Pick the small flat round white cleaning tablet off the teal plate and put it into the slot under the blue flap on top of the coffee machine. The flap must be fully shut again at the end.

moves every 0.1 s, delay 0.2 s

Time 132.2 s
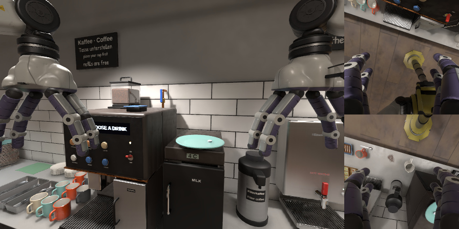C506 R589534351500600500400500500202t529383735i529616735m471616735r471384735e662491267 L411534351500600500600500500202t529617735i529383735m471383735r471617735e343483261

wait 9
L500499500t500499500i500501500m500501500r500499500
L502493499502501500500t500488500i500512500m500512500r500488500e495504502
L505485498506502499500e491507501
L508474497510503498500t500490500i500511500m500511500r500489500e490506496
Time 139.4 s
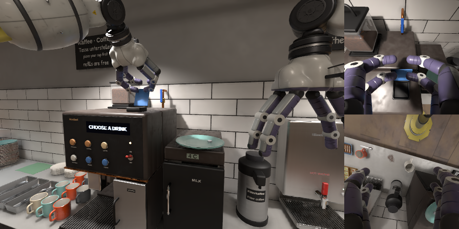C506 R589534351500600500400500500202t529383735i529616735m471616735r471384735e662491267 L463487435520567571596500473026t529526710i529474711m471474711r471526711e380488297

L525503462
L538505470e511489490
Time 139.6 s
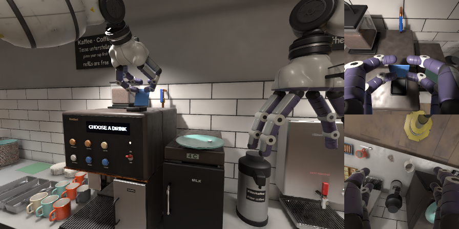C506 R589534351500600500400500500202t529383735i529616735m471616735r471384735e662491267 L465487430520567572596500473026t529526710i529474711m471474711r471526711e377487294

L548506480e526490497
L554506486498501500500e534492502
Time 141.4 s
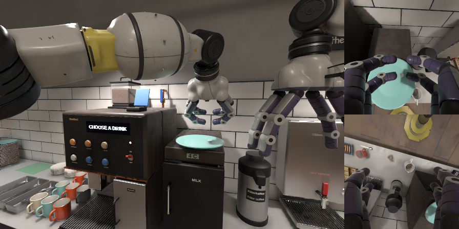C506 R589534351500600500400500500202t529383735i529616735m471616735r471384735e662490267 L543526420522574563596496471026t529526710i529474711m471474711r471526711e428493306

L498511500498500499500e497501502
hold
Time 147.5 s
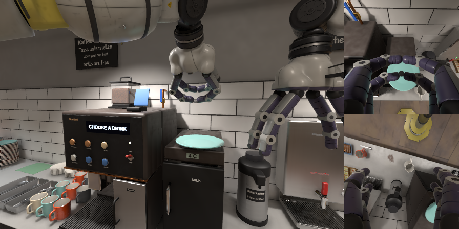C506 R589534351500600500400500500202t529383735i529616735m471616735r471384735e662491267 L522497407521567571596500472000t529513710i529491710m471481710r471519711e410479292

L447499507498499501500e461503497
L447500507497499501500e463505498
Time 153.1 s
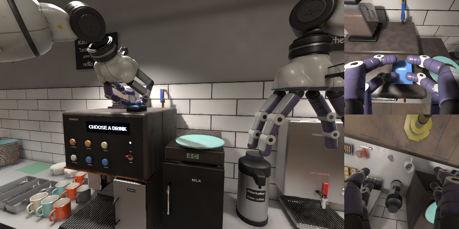C506 R589534351500600500400500500202t529383735i529616735m471616735r471384735e662490267 L458501418521561576596500473025t529526711i529475710m471474710r471525710e354491285

L499484496t500512505i500482513m500480514r500521514e504493495
L496475488t500519518i500478522m500477522r500524522e502490490
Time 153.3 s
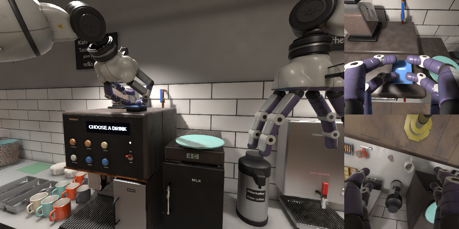C506 R589534351500600500400500500202t529383735i529616735m471616735r471384735e662490268 L458501418521562576596500473026t529526711i529474710m471474710r471525710e354491285

L494471477t500526521i500478517m500478517r500522517e498491486
L490476465t500520515i500482511m500483510r500516510e489493479
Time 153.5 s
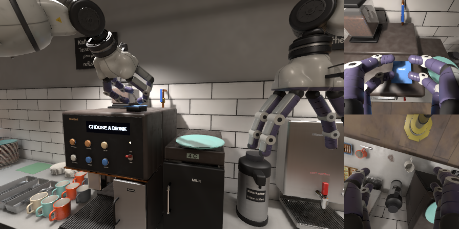C506 R589534351500600500400500500202t529383735i529616735m471616735r471384735e662491267 L458497417521562576596500473046t529535714i529463719m471461720r471539719e355489284

L487483457m500490504e481495474
L487489456t500504501e480497475
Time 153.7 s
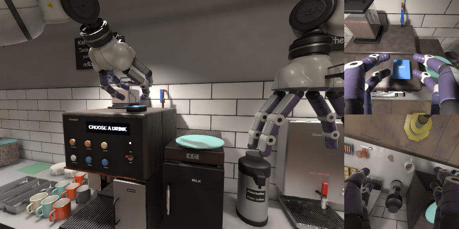C506 R589534351500600500400500500202t529383735i529616735m471616735r471384735e662490267 L456491411521561576596500473078t529552731i529449731m471448731r471553731e354487282

L488492461t500502500e483498478
L492495472t500502500
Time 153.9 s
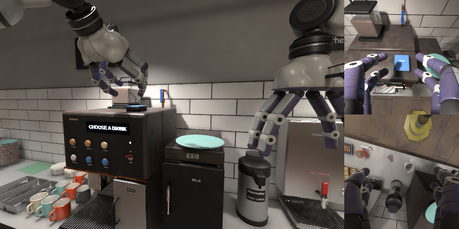C506 R589534351500600500400500500202t529383735i529616735m471616735r471384735e662491268 L453487401521561577596500473091t529558734i529441735m471440734r471559734e350486276

L496497483
L498499493
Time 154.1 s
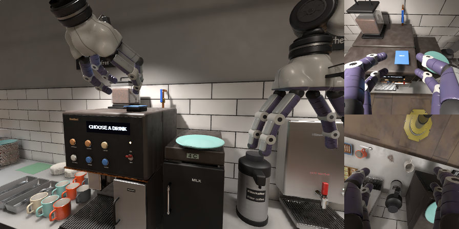C506 R589534351500600500400500500202t529383735i529616735m471616735r471384735e662491267 L451486393521560577596500473093t529559734i529440735m471440734r471560734e346486270

hold
hold
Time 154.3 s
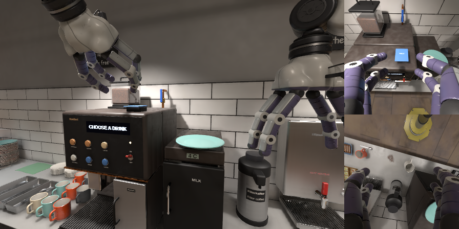C506 R589534351500600500400500500202t529383735i529616735m471616735r471384735e662491267 L450485390521560577596500473094t529560734i529440735m471440734r471560734e344486268

hold
hold
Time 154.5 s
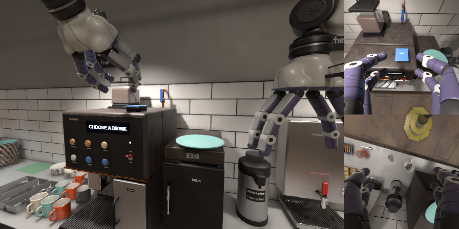C506 R589534351500600500400500500202t529383735i529616735m471616735r471384735e662490267 L450485390521561576596500473094t529560734i529440735m471440734r471560734e344486268

hold
hold
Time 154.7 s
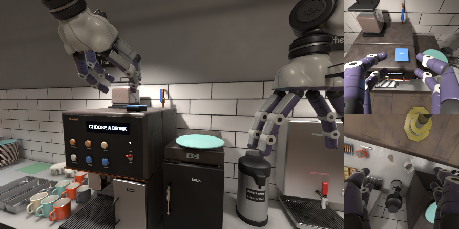C506 R589534351500600500400500500202t529383735i529616735m471616735r471384735e662490267 L450485390521561576596500473094t529560734i529440735m471440734r471560734e344486268

hold
hold
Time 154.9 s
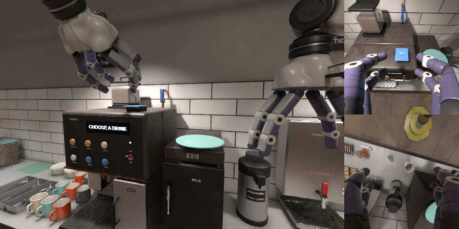C506 R589534351500600500400500500202t529383735i529616735m471616735r471384735e662490267 L450485390521562576596500473094t529560734i529440735m471440734r471560734e344486268

hold
hold
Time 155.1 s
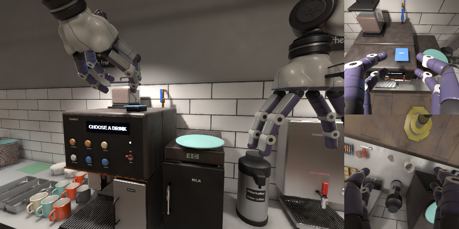C506 R589534351500600500400500500202t529383735i529616735m471616735r471384735e662490267 L450485390521562576596500473094t529560734i529440735m471440734r471560734e344486268

hold
hold
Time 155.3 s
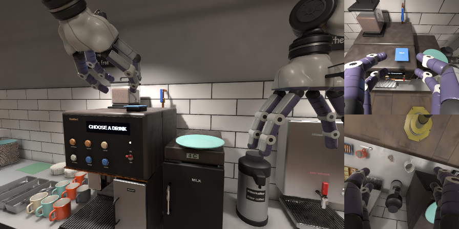C506 R589534351500600500400500500202t529383735i529616735m471616735r471384735e662490267 L450485390521562576596500473094t529560734i529440735m471440734r471560734e344486268

hold
hold
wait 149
done
